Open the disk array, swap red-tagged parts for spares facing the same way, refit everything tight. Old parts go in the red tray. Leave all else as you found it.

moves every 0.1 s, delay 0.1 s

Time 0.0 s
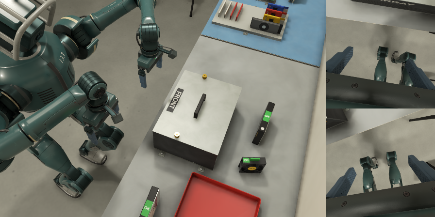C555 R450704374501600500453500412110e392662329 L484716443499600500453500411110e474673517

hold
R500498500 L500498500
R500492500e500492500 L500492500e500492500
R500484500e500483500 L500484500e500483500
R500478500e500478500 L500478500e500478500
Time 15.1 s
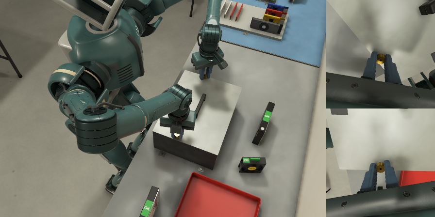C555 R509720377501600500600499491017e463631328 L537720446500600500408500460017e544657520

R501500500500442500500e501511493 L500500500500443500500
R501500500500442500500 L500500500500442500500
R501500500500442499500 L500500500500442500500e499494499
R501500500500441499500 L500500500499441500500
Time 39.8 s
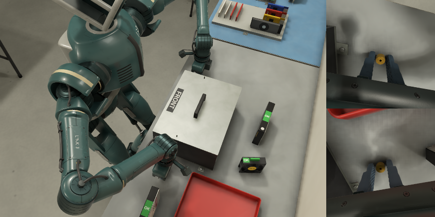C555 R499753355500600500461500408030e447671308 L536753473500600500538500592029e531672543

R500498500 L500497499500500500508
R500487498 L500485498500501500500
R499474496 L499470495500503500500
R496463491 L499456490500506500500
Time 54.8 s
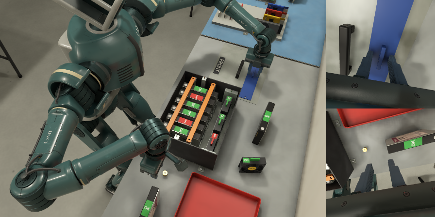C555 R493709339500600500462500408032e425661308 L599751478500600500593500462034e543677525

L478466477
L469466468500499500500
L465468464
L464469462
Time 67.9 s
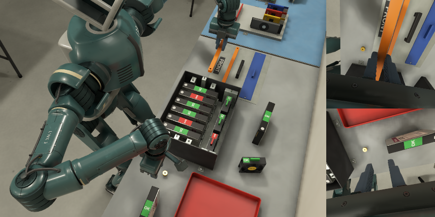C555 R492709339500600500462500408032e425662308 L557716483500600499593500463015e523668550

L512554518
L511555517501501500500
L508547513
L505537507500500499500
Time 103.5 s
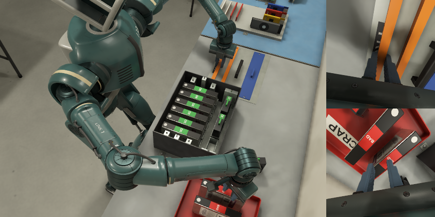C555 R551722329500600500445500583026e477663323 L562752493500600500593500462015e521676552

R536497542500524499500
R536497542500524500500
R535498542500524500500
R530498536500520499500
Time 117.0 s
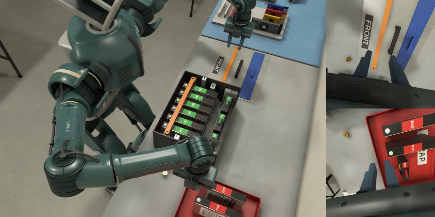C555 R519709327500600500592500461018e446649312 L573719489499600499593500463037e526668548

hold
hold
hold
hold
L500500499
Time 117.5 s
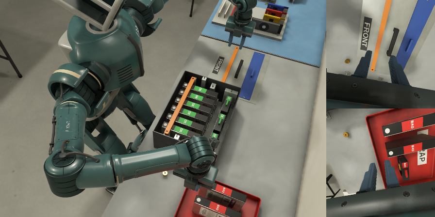C555 R519709327500600500592500461018e446649312 L573719489500600499593500463037e526668548

hold
hold
hold
L499517500
L499534500
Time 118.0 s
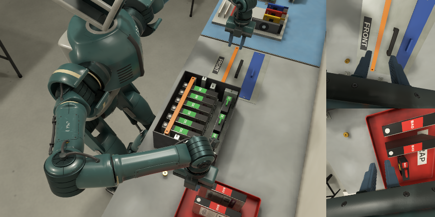C555 R519709327500600500592500461018e446649312 L573719489500600500593500463037e526668548

L498545501501500500500
L498550501
L499549500e503508497
L499543500e504506497
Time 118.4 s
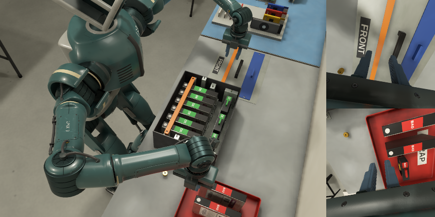C555 R519709327500600500592500461018e446649312 L573737489500600501593500463037e527672547

L499532501e504505496
L499521500
L500509500
hold
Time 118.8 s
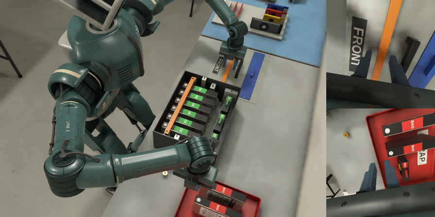C555 R519709327500600500592500461018e446649312 L572752489500600500593500463037e528674546

L501500500
L500500500500501500463
hold
L500500500500500500500
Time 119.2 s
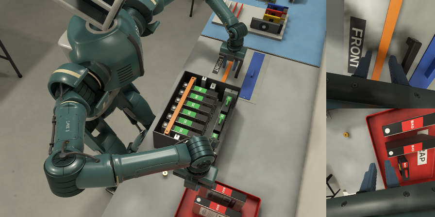C555 R519709327500600500592500461018e446649312 L573752489500600500593500462032e528675545

hold
hold
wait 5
L500500501
hold
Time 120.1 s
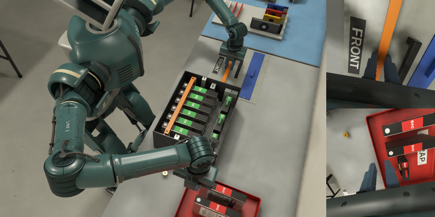C555 R519709327500600500592500461018e446649312 L573752489500600500593500462015e528675546

hold
hold
L499487498
L498472496
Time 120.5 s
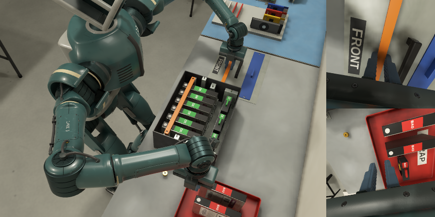C555 R519709327500600500592500461018e446649312 L572752489500600501593500462015e528675546

L496457491
L494448486
L492444483
L491443481
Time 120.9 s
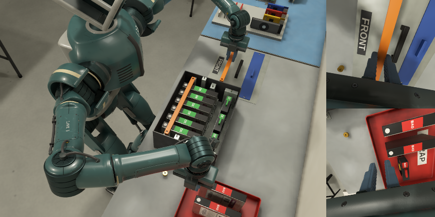C555 R519709327500600500592500461018e446649312 L570732485500600500593500462015e527671547

L489448477e509483489
L486457471499499501500e512482484
L481474461e516484478
L476490453500500500500
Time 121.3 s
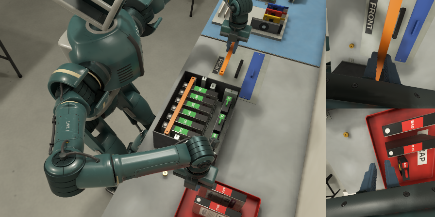C555 R519709327500600500592500461018e446649312 L565711474500600500593500463015e531664542

L474501448
L472505446
L472507445
L473507446e519493452
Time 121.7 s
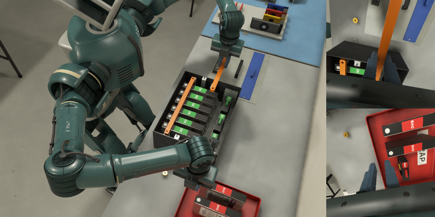C555 R519709327500600500592500461018e446649312 L553711451500600501593500462015e541660527

L473506447e515491450
L473506447e512493447
L473506446e508496445
L474506447e504499443
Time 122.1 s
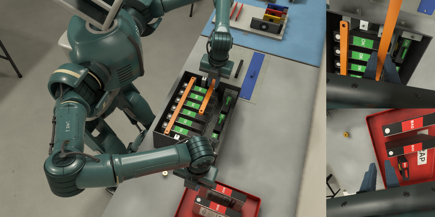C555 R519709327500600500592500461018e446649312 L541714427500600501593501462015e548657504

L477506455e500499452
L482504464
L490502480
hold
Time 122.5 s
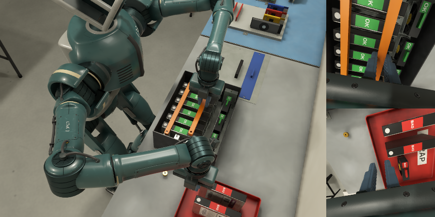C555 R519709327500600500592500461018e446649312 L532717409500600501593501462015e549656483

L501500500
hold
L500501500
L499509499
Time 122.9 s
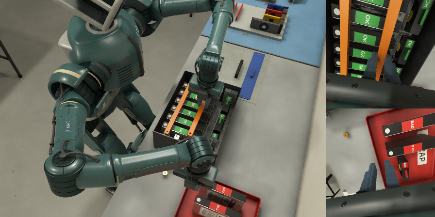C555 R519709327500600500592500461018e446649312 L532717408500600500593501462015e549656481

L499517498
L499518499
L500515500499500500500
L500513500
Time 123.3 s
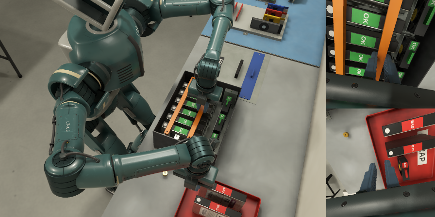C555 R519709327500600500592500461018e446649312 L532723407500600500593500462015e549659480

L500512500
L500513501
L500514501
L500515501
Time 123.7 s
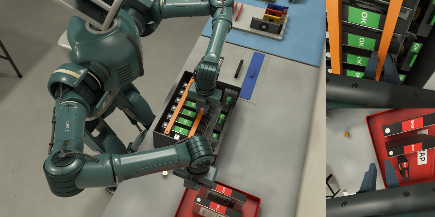C555 R519709327500600500592500461018e446649312 L532726407500600499593500462015e550661480

hold
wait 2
L500511502
L500507502
L500503501
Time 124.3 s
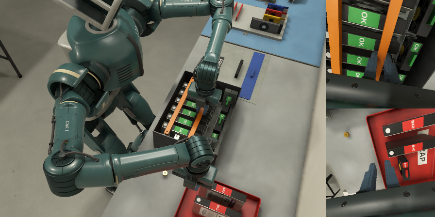C555 R519709327500600500592500461018e446649312 L532726407500600499593500462015e550661480

L500499501
hold
hold
hold
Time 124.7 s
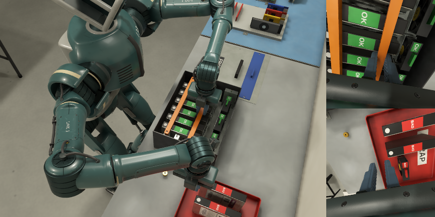C555 R519709327500600500592500461018e446649312 L532726407500600499593500462015e550661480

L500499501501500501519
hold
hold
hold
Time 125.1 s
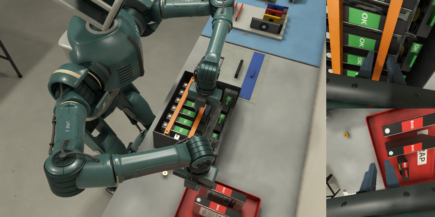C555 R519709327500600500592500461018e446649312 L532726408499600500593501462032e550661480

hold
hold
L502494502
L506483506
L515479515500500500494
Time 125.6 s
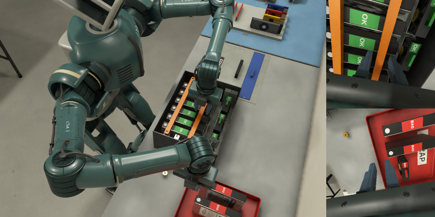C555 R519709327500600500592500461018e446649312 L532724408499600500593501462034e550661480

L526484527
L534491536
L539496541
L540499542
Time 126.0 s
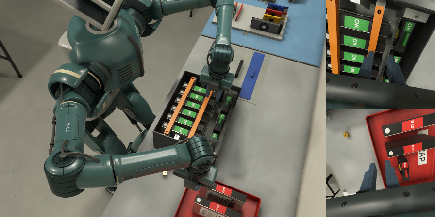C555 R519709327500600500592500461018e446649312 L544717421499600500593501462028e550659493

L541501542e494502540
L541502542
L540502541
L540506542
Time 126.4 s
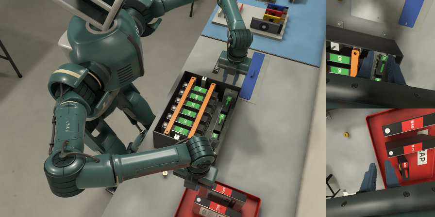C555 R519709327500600500592500461018e446649312 L562718440499600500593501462028e547660511

L539508541
L540509541501500499500
L540510541
L540511542
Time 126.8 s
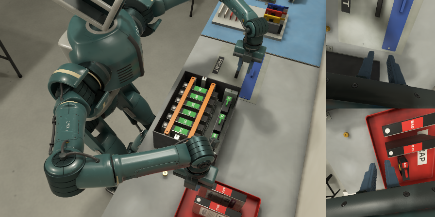C555 R519709327500600500592500461018e446649312 L580721458499600500593501462028e544664523

L540510542e496502509
L536509537e498503505
L530507530e499503502
L519505521e500504501
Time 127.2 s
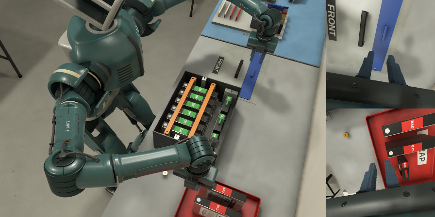C555 R519709327500600500592500461018e446649312 L596725475499600500593501462028e542666527

L508501509e500500500
Le500499500
hold
L500500499
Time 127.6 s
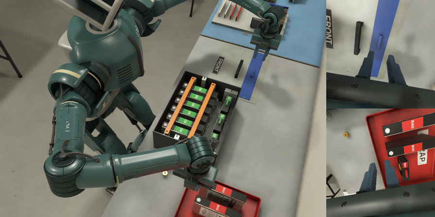C555 R519709327500600500592500461018e446649312 L599726479500600500593500462028e542667527

hold
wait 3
L500500499
hold
hold
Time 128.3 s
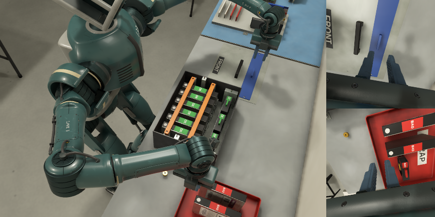C555 R519709327500600500592500461018e446649312 L599726478500600500593500462028e542667527

hold
L499512500
L498525500500501500500
L497536500
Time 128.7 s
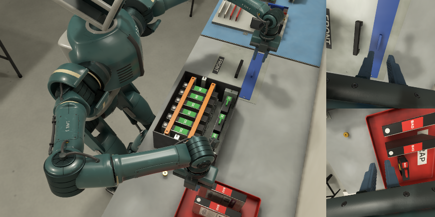C555 R519709327500600500592500461018e446649312 L599730478500600500593500462028e542668527

L496540500500501499500
L497538500
L499531500
L500522500
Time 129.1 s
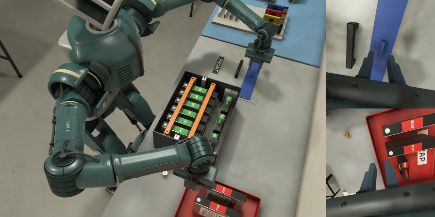C555 R519709327500600500592500461018e446649312 L598746478500600500592500461028e542674527

L499514500
L499507500
L500502500
hold
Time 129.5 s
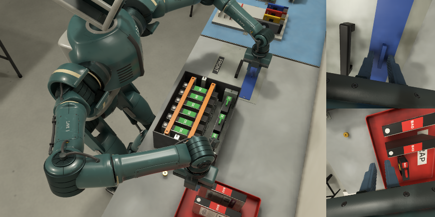C555 R519709327500600500592500461018e446649312 L598752478500600500592500461028e543677526

L500500500500500500472
hold
hold
hold
hold
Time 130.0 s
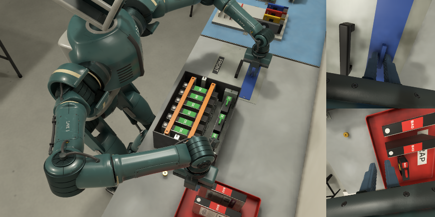C555 R519709327500600500592500461018e446649312 L598752478500600500592499461009e543677526

hold
hold
hold
L500486499
L498469497
